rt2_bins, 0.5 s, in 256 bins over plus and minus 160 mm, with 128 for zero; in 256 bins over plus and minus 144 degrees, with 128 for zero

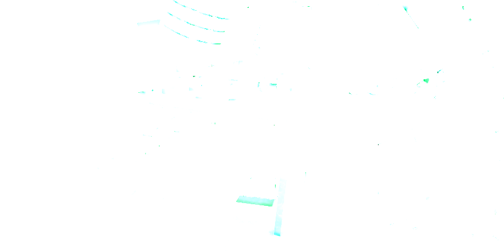R 431 -89 179, 0 0 -100, 0 -100 0, 128. L 353 304 127, 0 0 -100, 100 5 0, 20. Base. Camera -231 837 403, 73 -58 -36, -62 -79 1

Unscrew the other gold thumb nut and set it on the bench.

0 128 128 128 128 128 128 0 128 128 128 128 128 130 185 128 128 128
